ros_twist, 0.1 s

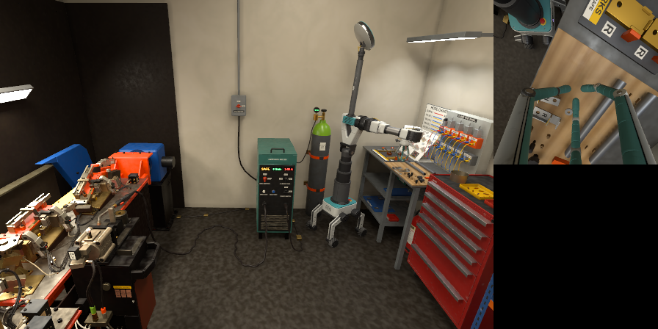R 331 -359 918, 0 1 -100, 88 -47 0, 24, tips 0 -18 199, 16 10 199, -16 9 199. Base. Camera -2081 -1892 1830, 43 83 -36, 89 -46 0

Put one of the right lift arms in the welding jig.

twist: {linear: {x: -0.124, y: -0.198, z: -0.003}, angular: {x: -0.03, y: -0.04, z: -0.04}}
gripper: {position: 0.024}
thumb: {thumb_x: 0.000, thumb_y: 0.000, thumb_z: 0.000}
index: {index_x: 0.000, index_y: 0.000, index_z: 0.000}
middle: {middle_x: 0.000, middle_y: 0.000, middle_z: 0.000}
cmd_vel: {linear: {x: 0.000, y: 0.000}, angular: {z: 0.00}}
